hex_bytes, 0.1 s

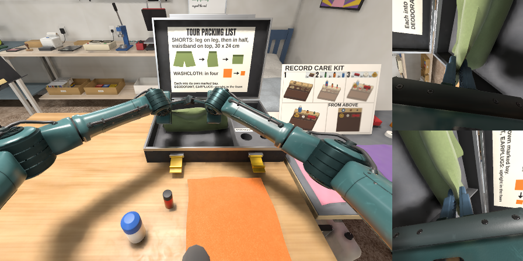R 62 369 600, -1 64 77, 1 -77 64, 8. L -111 369 596, 1 63 77, 1 77 -63, 8. Base. Head 0 38. Camera 1268, 0 62 79, 100 0 0

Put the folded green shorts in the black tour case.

80478A803896800803F367FE86F7F777D7FD802F34800800800800800
